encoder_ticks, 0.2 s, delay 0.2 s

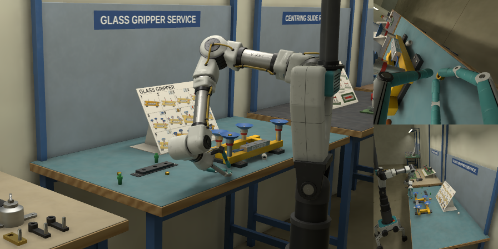R joints 103 7 -142 114 109 -97 21, 366 -268 25, -27 -85 -45, 13 43 -89, 11, tips 0 -12 199, 11 6 199, -10 6 199. Torso joints 375. Base. Camera -273 1604 618, 39 -90 -21, -92 -40 2
3224,2133,433,3347,3283,943,2285,11,0,-12,199,11,6,199,-10,6,199,375,0,0,2048

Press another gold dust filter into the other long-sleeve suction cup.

3270,2196,456,3408,3270,970,2277,16,0,-15,199,14,8,199,-14,8,199,374,0,0,2048
